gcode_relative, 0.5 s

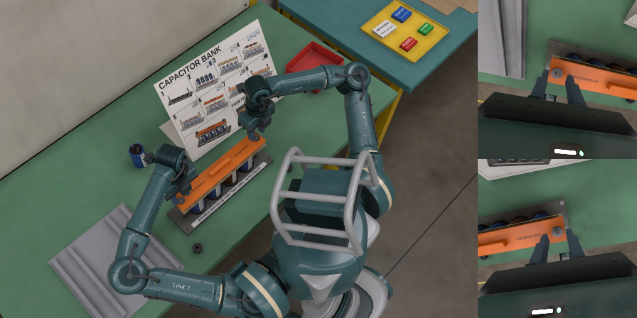R 402 -142 149, -1 -1 -100, 3 -100 1, 34. L 400 167 147, 0 1 -100, 1 -100 -1, 34. Base. Camera -191 476 1394, 39 -35 -85, -69 -72 -1

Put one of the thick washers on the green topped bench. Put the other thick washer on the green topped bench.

T1 G91 G1 X0.1 Y0.3 Z-18.9
T2 G91 G1 X-0.1 Y0.1 Z-18.6
